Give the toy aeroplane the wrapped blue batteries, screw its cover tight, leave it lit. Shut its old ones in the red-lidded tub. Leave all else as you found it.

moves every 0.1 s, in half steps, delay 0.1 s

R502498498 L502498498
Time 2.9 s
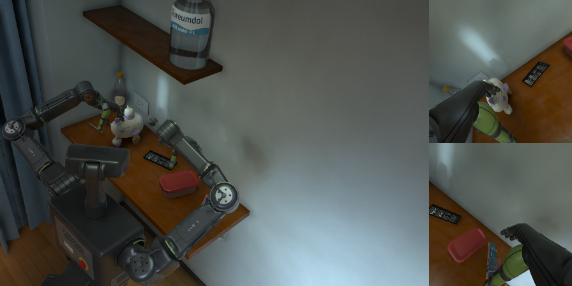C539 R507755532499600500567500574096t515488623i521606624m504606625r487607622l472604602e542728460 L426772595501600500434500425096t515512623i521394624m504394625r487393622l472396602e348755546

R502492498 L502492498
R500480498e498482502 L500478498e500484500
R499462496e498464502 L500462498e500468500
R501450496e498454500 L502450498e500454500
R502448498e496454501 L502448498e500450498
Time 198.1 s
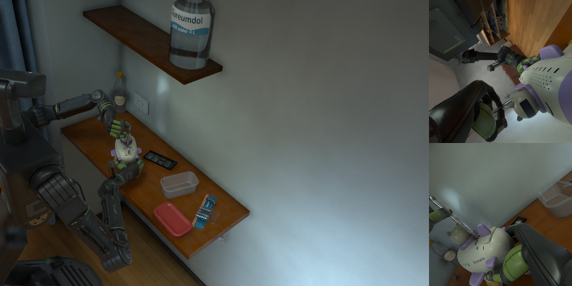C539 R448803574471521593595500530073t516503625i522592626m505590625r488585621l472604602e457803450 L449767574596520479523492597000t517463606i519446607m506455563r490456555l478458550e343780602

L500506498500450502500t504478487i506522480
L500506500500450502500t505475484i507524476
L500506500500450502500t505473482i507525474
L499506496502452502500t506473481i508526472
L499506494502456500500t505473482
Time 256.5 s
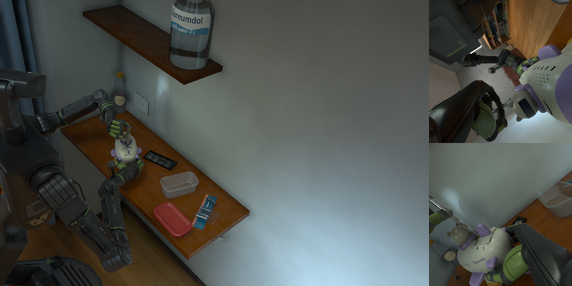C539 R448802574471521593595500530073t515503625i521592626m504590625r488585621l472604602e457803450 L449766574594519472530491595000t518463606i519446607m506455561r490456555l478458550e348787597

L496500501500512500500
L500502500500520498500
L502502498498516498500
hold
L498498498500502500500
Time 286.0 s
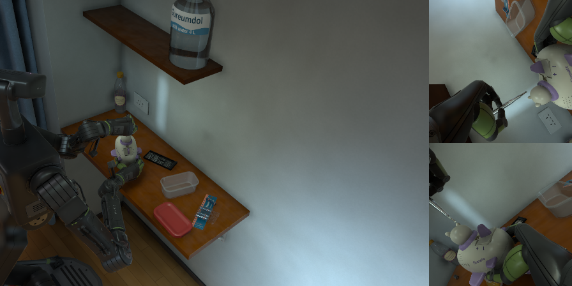C539 R448802574471521593595500530073t515503625i521592626m504590625r488585621l472604602e457803450 L446753579507522597401494509000t518463607i519445607m507455562r490456555l478458550e382791571

hold
hold
hold
L467528511477510511500
Rt505554487i498463495m501480496 L437558526455520525500t502488494i504515488m500500501r500500501l500501501
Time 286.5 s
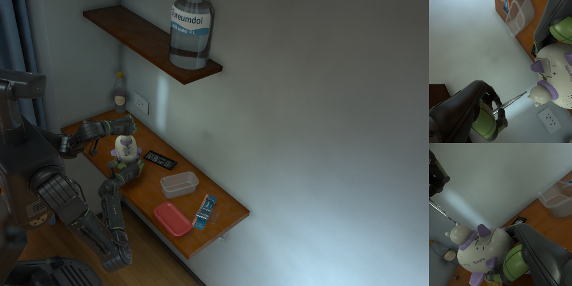C539 R448802574471521593595500530073t515503625i521592626m504590625r488585621l472604602e457803450 L446753579507522597401495509000t518463607i519445607m507455562r490456555l478458550e382791572

L422570534448524528500t502486493i504516487
L424570536446524528500t503483490i505519484e439522523
L431570537446524528500t502479488i505521482e429506551
L433570540446526528500t502476485i506523479e416498563
L434572542446526528500t503474482i507524476e408494560
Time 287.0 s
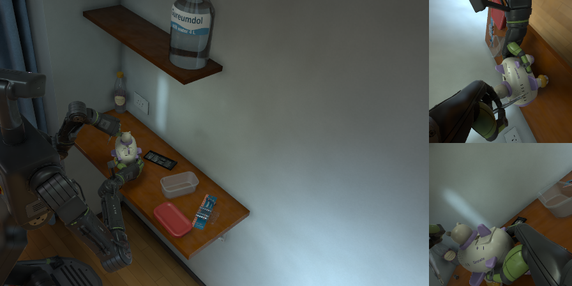C539 R448802574471521593595500530073t516503625i520592626m504590625r488585621l472604602e457803450 L429773587515565574409480536000t519463606i519446607m507455562r490456556l478458551e367798576

L438570544444526529500t504472479i508526472e403486557
L442572547444526529500t504473480e405476555
L447574550444526529500e413466554
L451574554444526529500t503474481e433456551
L458572559446524528500e458448547
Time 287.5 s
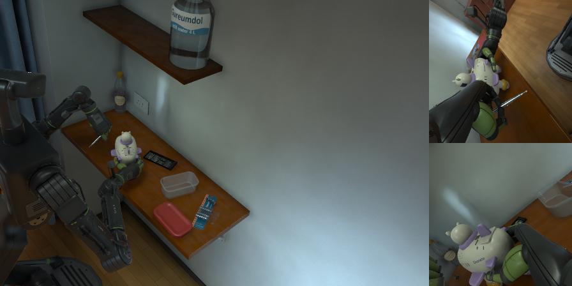C539 R448802574471521593595500530073t516503625i520592626m504590625r488585621l472604602e457803450 L413796599504595530427483566000t520461605i519445607m507455563r490456556l478458551e341793592

L470566559451522526500e492448542
L482558557459518520500e522450537
L503546558468514515500e547448533
L534524562483508509500e573438529
L551512557494502503500e584438522
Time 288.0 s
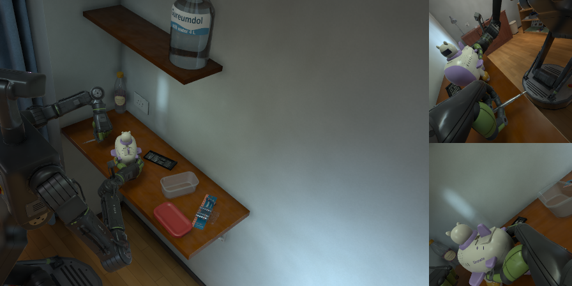C539 R448802574471521593595500530073t516503625i520592626m504590625r488585621l472604602e457803450 L406814614484598489444500583000t519461605i519445607m507455563r490456556l478458551e341779603

L534526535e557466505
Rt503554487 L509544509e524498496
L500540498
L497524496t502478486i507525476m500500499r500500499
L500510498t501482490i506523480m500499498r500499498l500499498
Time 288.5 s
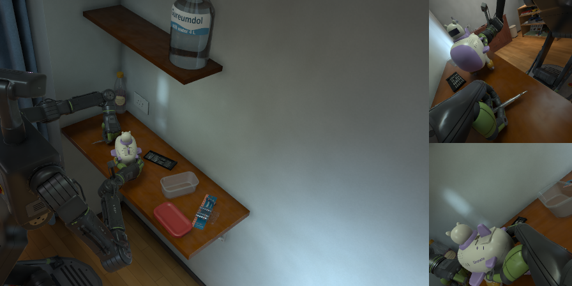C539 R448802574471521593595500530073t516503625i520592626m504590625r488585621l472604602e457803450 L413822622482597487445501584000t519461605i519445607m507455563r490456556l478458551e354772605

L500502498t500486493i505520483
Lt499490495i504518486l500499499
Lt500486493i505520484
Lt501481489i506522480m500501501r500500501l501500501
Lt501485492i504517486
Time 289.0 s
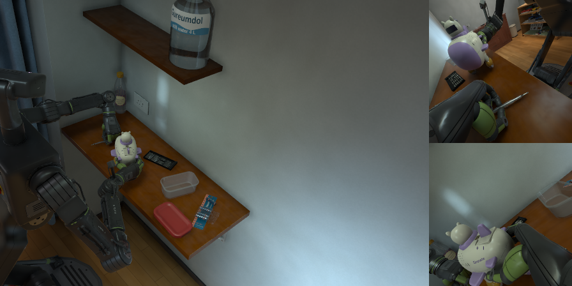C539 R448802574471521593595500530073t516503625i520592626m504590625r488585621l472604602e457803450 L413823622482598487445501584000t519462606i519445607m507454561r490456554l477457549e354773604

Lt500496498i501506497m500500501r500501500l500501500
Lt500501500i500499500m500499499r500500499l500500499
Lt500504501i500497500m500499499
Lt500506502i499493500m500500499l500499500
Lt499511502i499490500m500502506r500502504l501502505
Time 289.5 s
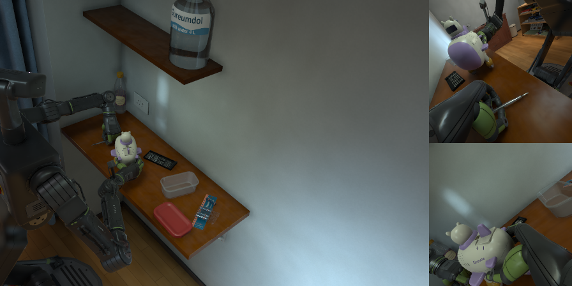C539 R448802574471521593595500530073t516503625i520592626m504590625r488585621l472604602e457803450 L413823622482598487445501584000t519463605i519443607m507454561r490456554l477458549e354773604

Lt498513503r500503507l501502506
Lt497513503m500503508r500502505
Lt497509501i500499500m500501507r500501506l501501505
Lt497507501m500500506r500501505l501501504
L496500499m500499505r500501505
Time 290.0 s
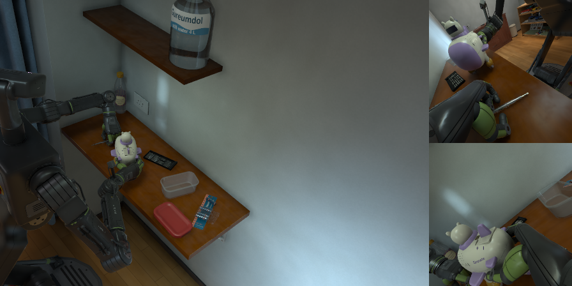C539 R448802574471521593595500530073t516503625i520592626m504590625r488585621l472604602e457803450 L413823622482598487445501584014t518475606i518434607m507457569r490459561l478460555e354773604

Rt502554487i500463496 L496488499r500500502l500500502
L498468500t499502501i500500501r500500502
L500432498t501496500l500500501
L499412496t501494499
L497440496t502494500e494476513
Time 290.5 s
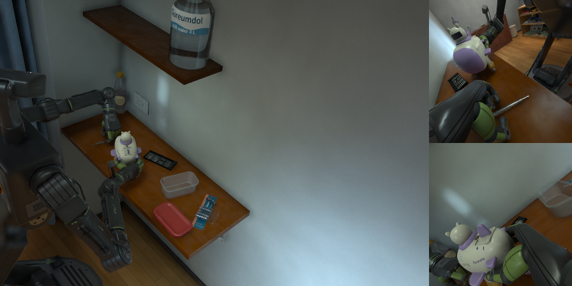C539 R448802574471521593595500530073t516503625i521592626m504590625r488585621l472604602e457803450 L413816622482598487445501584018t516478607i518434608m507456574r490460566l478460559e353771606

L500478498t501496500
hold
hold
hold
hold
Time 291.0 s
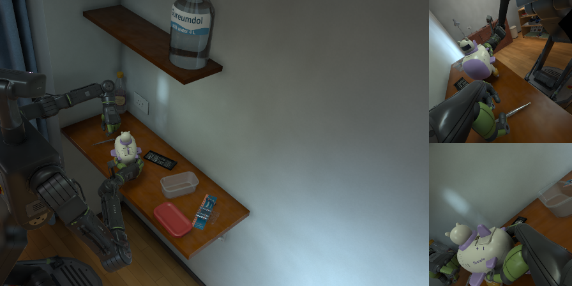C539 R448802574471521593595500530073t515503625i522592626m504590625r488585621l472604602e457803450 L413809622482597487445501584012t517472607i518434608m507456574r490460566l479461559e352768607

L499498496
L501496494
hold
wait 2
Lt500501501i499499502
Lt501507509i498490511
